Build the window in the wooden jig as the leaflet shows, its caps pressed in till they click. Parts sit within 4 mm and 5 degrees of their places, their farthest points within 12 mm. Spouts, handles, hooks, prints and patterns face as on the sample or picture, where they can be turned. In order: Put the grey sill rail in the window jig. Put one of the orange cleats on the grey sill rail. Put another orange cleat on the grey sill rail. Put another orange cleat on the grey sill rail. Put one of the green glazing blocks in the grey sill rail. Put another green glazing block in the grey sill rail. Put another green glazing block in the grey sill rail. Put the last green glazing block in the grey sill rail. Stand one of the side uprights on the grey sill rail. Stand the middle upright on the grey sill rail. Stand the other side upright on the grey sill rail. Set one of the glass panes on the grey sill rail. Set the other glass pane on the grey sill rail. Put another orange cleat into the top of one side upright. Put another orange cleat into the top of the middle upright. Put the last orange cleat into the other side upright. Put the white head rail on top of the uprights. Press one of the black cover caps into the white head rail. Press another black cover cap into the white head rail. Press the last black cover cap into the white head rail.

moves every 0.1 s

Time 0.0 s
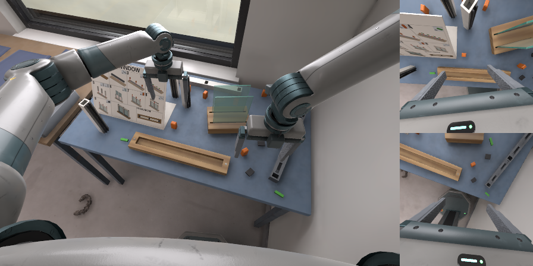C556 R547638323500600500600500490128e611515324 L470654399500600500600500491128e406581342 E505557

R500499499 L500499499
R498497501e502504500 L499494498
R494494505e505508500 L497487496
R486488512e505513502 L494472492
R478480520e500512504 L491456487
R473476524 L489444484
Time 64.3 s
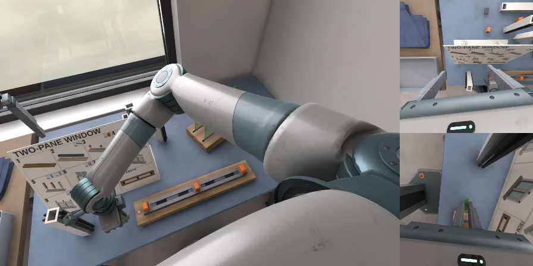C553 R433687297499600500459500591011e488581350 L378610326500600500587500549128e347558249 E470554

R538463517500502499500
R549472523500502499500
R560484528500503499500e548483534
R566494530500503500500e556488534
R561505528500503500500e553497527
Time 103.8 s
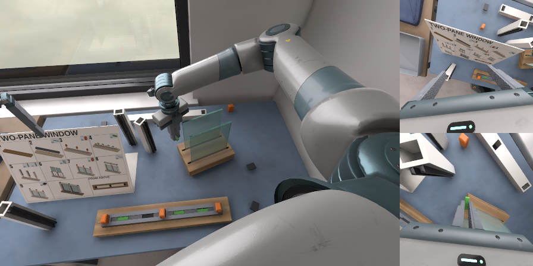C553 R474670370501600500570499571011e553571374 L377609326500600500587500549128e347558248 E470554

R448505429500463501500e437508494
R452505426500463501500
R458505422499464500500
R464505420500464500500
R474506417500467500500
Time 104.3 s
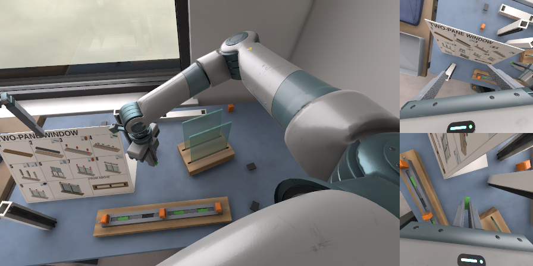C553 R455672341501600500527500596011e528575371 L377609326500600500587500549128e347558248 E470554

R483507415500470500500e447513480
R495509414499476500500e454516479
R505511417499481500500e461519479
R514515427499487500500e472524480
R517518442e481525483
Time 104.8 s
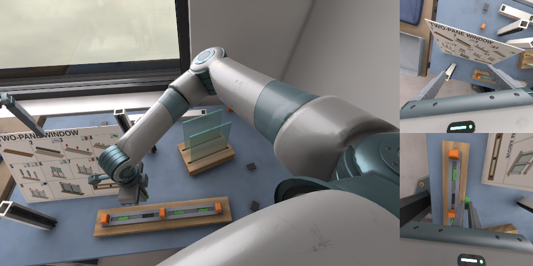C553 R452676309501600501494499600011e510581363 L378610326500600500587500549128e347558248 E470554

R515520462
R510520479
R505516491500499500500
R502512497
hold
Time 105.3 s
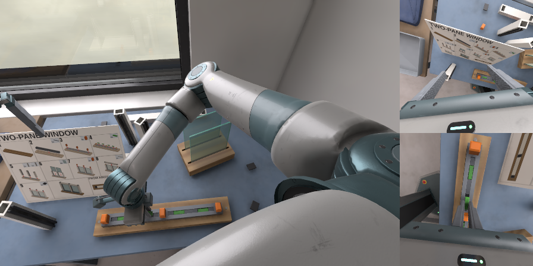C553 R455683299501600500491500600011e507588359 L377609326500600500587500549128e347558248 E470554

R502504499
hold
hold
R501499500
hold
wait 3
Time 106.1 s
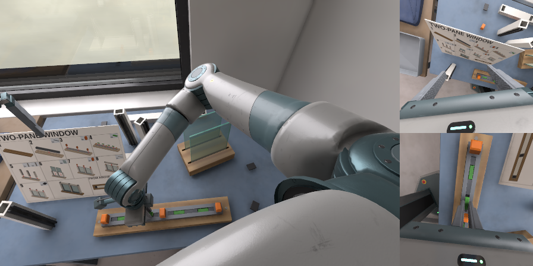C553 R455684299501600500491500600011e508589359 L377609326500600500587500549128e347558248 E470554

R502500501
hold
hold
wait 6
R501501499
R500502499
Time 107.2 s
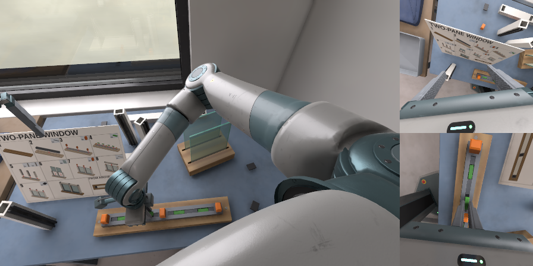C553 R455685300501600500491500600011e508589359 L377609326500600500587500549128e347558248 E470554

R499503499
R499503499
R500504499
R501506499
R501506499
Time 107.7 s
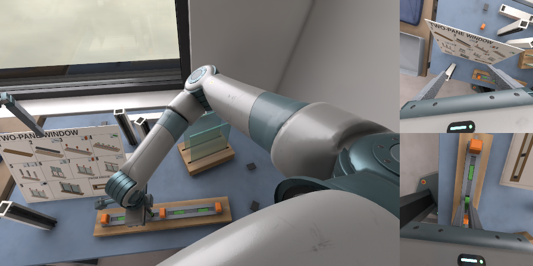C553 R455686299501600500491500600011e508590358 L377609326500600500587500549128e347558248 E470554

R501506500
R501505500
hold
hold
hold
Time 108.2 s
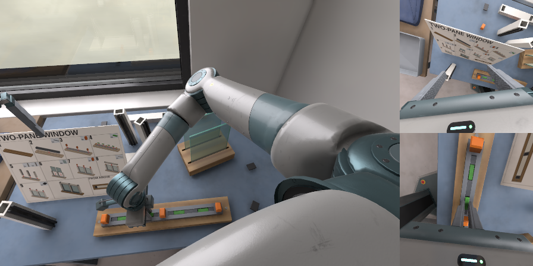C553 R455688299501600500491500600011e508592358 L377609326500600500587500549128e347558248 E470554

hold
R501500499500501500510
hold
hold
R501499500
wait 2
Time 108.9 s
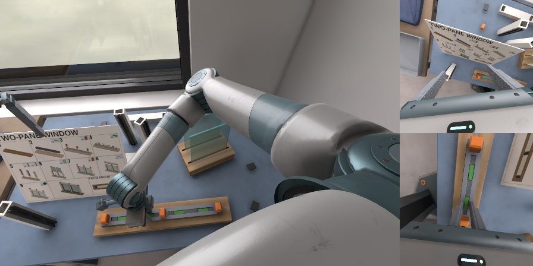C553 R454689299501600500492500600021e508592358 L377609326500600500587500549128e347558248 E470554

R501491500500500501500 L497496497
R501481500 L491492493
R500463503500503501500 L482486488
R499448506500506501500e501467514 L476482485
R496438513500511500500 L476483485
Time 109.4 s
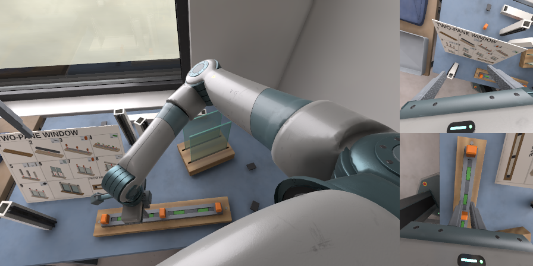C553 R454677301500600500495500600021e508587360 L372606323500600500587500549128e345556245 E470554

R494435520500516500500 L481486488
R491438527500521500500 L488491492
R489441533500524500540 L494494495
R487446540500527500540 L497496497
R484449546500528500540
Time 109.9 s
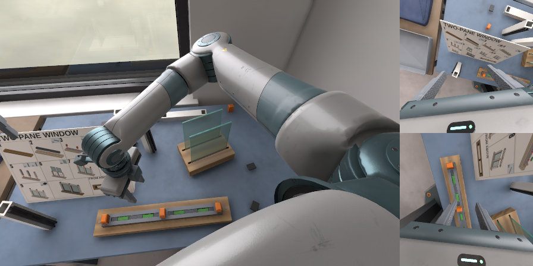C553 R450654313500600500525500597066e512572366 L367603320500600500587500549128e344555241 E470554

R481453554500530500500e515467512
R478455561500532500500
R475458568500534500500
R474462572500535500500
R473464574500535500500
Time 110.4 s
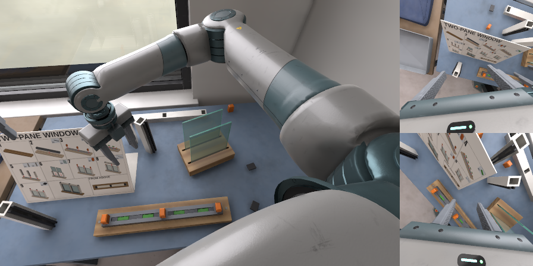C553 R440638338500600500564500576066e517560370 L367603320500600500587500549128e344555240 E470554

R473466576500535500500e497479501
R472468577501535501500
R472471577501535501500
R473477575501533501500
R475485571501529500500
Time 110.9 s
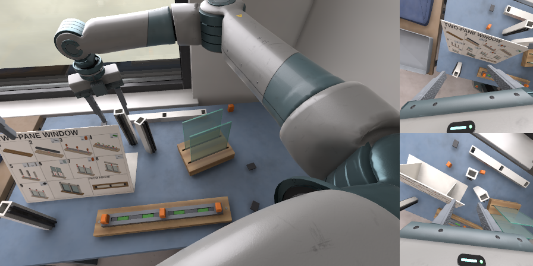C553 R429626368500600499592500539066e515553370 L367603320500600500587500549128e344554240 E470554

R478496562501523501500
R482507553501517501500e471506488
R487520540501511501500e476512488
R491529529e478515489
R495532516502503500500e483520490
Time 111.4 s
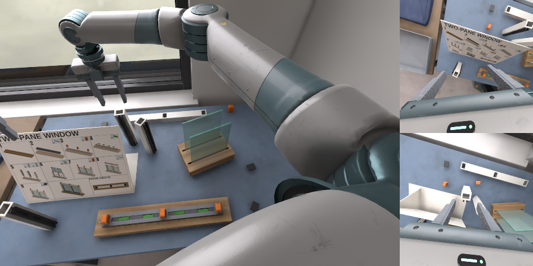C553 R422632387500600499598500519066e506556366 L367603320500600500587500549128e344555240 E470554

R498530507e488519492
R500521502e492513495
R501514500
hold
R502503499
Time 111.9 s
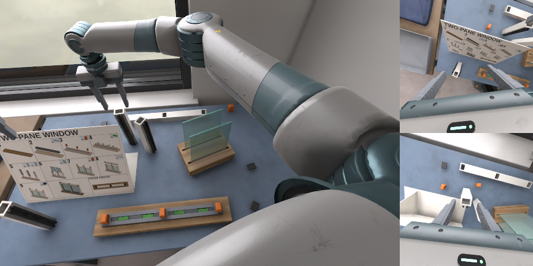C553 R422638388500600500598500519066e504559365 L367603320500600500587500549128e344554240 E470554

hold
hold
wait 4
L503498500
hold
hold
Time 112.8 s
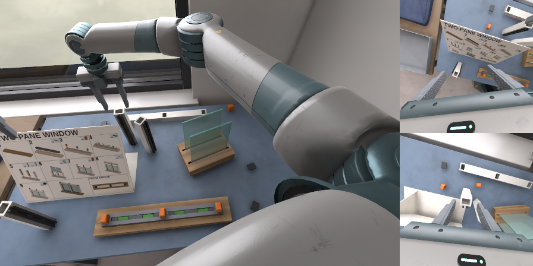C553 R422639388500600500598500519066e504560365 L367602320500600500587500549128e344554240 E470554

L503498500
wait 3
R502505500
R502512500
R501525500
R501535500
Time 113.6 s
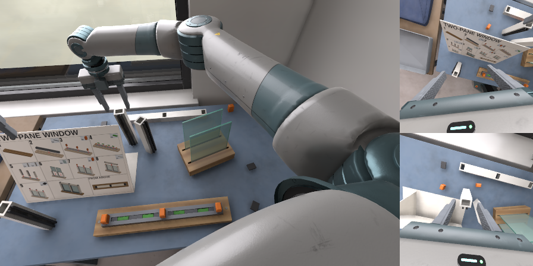C553 R422642388500600500598500519066e503562364 L367602320500600500587500549128e344554241 E470554

R501539499
R501537499
R501528499
R502520499
R502512499
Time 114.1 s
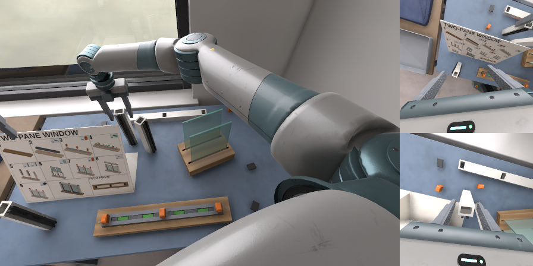C553 R422656388500600500598500519066e501570362 L367602320500600500587500549128e344554240 E470554

hold
hold
R501499499500500500460
R501499499500500500460
R501498499500500500460
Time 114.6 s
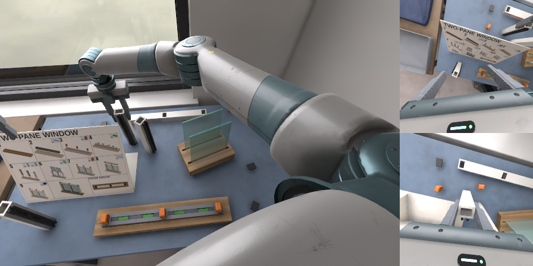C553 R422657388500600500598500519039e501571361 L367602320500600500587500549128e344554240 E470554

R502498499500500501490
R502498499500500501490
R502498499500500500490
hold
R502499499500500500500
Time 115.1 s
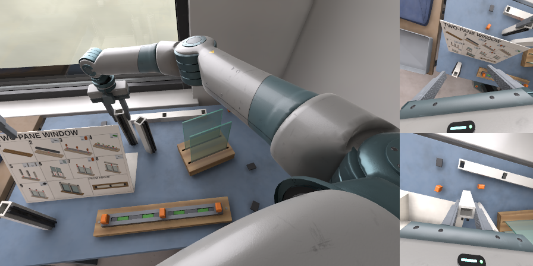C553 R422657388500600500598500519040e501571361 L367602320500600500587500549128e344554240 E470554

hold
hold
hold
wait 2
R501491500
R501482500
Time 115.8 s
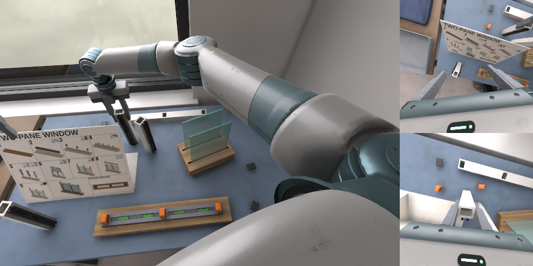C553 R422657388500600500598500519040e502571362 L367602320500600500587500549128e344554240 E470554

R501463500500499500500e500477504
R502446499500497500500
R502429499500494500500
R502420499500490500500
R502415499500485500500
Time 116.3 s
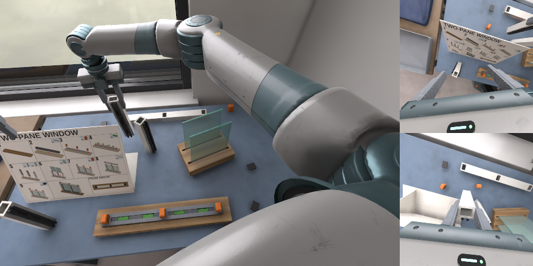C553 R422637388500600500597500524040e504559365 L367602320500600500587500549128e344554240 E470554

R502414499500482500500e500454502 Le501502503
R502416497500480500500e498455500
R502421494500479500500e498456497
R502428487500479500500e498461497 Le500499504
R502436481500480500500e498467496
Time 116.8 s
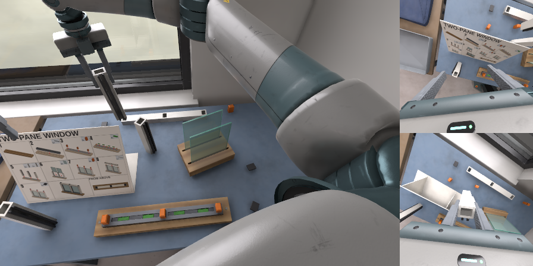C553 R422606387500600500587500548040e505542366 L367603320500600500587500549128e344555240 E470554

R501443471500481500500e498471496
R500452463500482500500e498473495
R500462454500482500500
R500469447500482500500
R500478437499481500500
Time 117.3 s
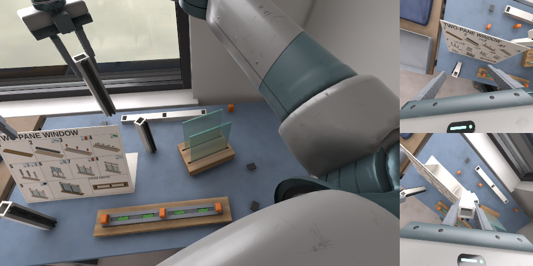C553 R421588372500600501572499569040e506531365 L367602320500600500587500549128e344554240 E470554

R500487430499479500500
R499495423499477500500
R499501419499476500500e484501492
R499507416499476500500e480503490
R499512416499476500500e474506487
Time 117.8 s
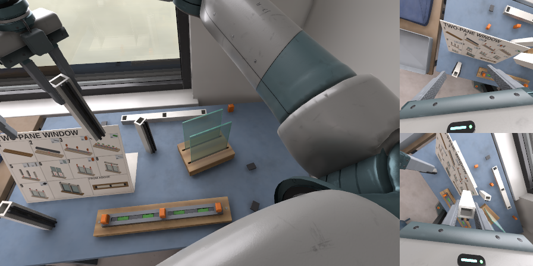C553 R419586343500600501548500588040e502529362 L367602320500600500587500549128e344554240 E470554

R499516420500476500500e473509486
R499520425500477500500e470512484
R500524433499479500500e472516485
R500528439499480500500e473518485
R500534447499481500500e474522485
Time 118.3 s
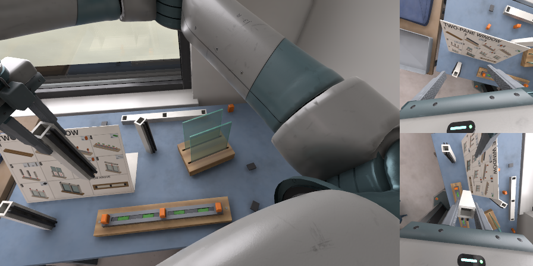C553 R418594315500600500520500598040e492534357 L367603320500600500587500549128e344554241 E470554

R500539452500482500500e475525485
R501546459500484500500e480530488
R501550466500486500500e481533488
R501555474499488500500e486537491
R501556482499491500500e490537493 Le501500503
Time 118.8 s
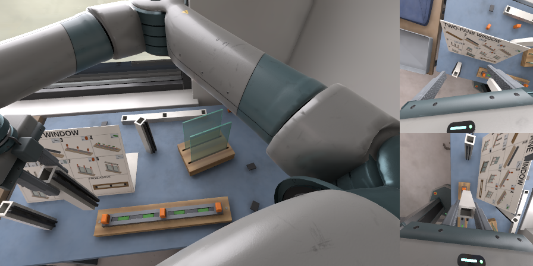C553 R418613299500600500498499600040e483545352 L367603320500600500587500549128e344554241 E470554

R502557488499493500500
R502553493
R502544497500497500500
R502532498
R502520499
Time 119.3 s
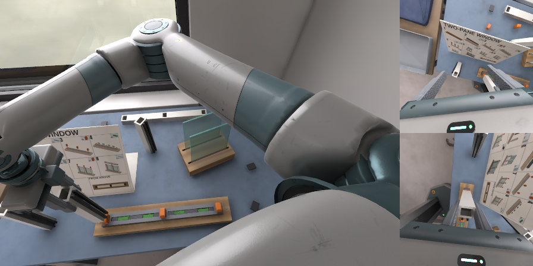C553 R417633296500600500491500600040e482557351 L367603320500600500587500549128e344554241 E470554

R502511500
R502505500
R501502500
hold
hold
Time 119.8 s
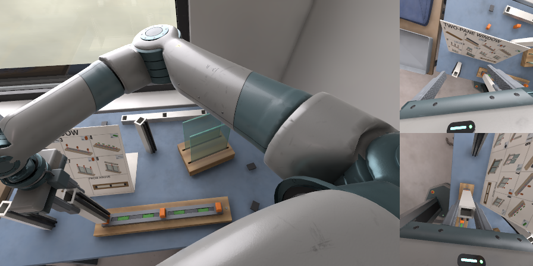C553 R417636296500600500491500600040e482560351 L367602320500600500587500549128e344554241 E470554

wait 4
R501500500
R501502500500501500500
R501507500
R501511500
R502514500
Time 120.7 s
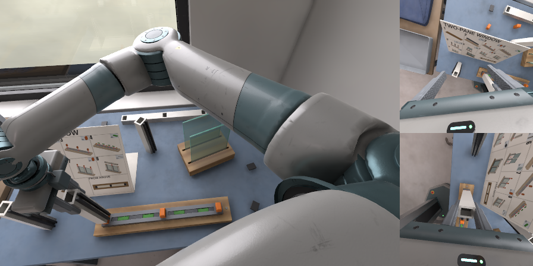C553 R417638296500600500492500600040e482561350 L367603320500600500587500549128e344554241 E470554

R502515500
R502516500
R502517500
R502519500
R502519500
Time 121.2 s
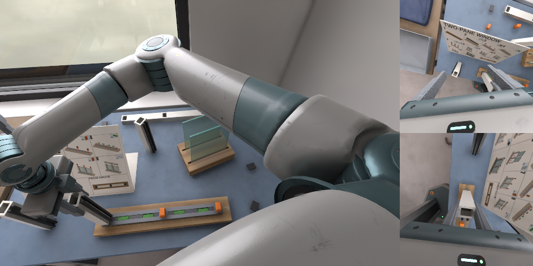C553 R417644296500600500492500600040e482565350 L367602321500600500587500549128e344554241 E470554

R502515500
hold
R502505500501500500500
hold
R502505500
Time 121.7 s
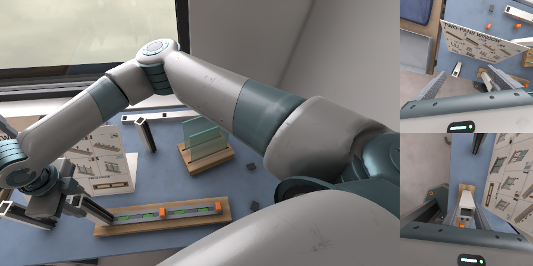C553 R417647296500600500492500600040e482567350 L367602321500600500587500549128e344554241 E470554

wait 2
R502502501
R502500501
hold
R502500500500500500512
hold
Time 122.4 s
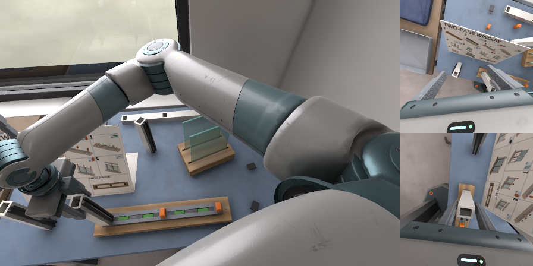C553 R417647296500600500492500600052e482567350 L367603321500600500587500549128e344554241 E470554

hold
hold
hold
hold
hold
R502493500 L500505495500503500460
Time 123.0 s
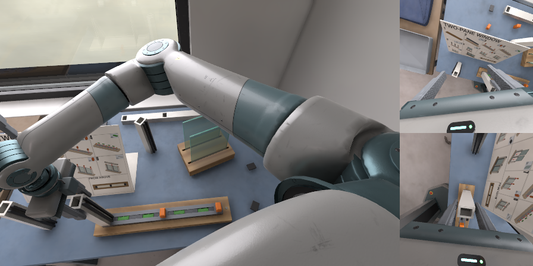C553 R417647296500600500492500600052e482567350 L367602320500600500587500549128e344554241 E470554

R502485500e499490501 L499510490500507500460
R502476500e499484502 L497515484500517500460
R501471500e498480502 L497518481500526500474
R501468499 L497519480500535500500
R503467501 L497518481500540500500
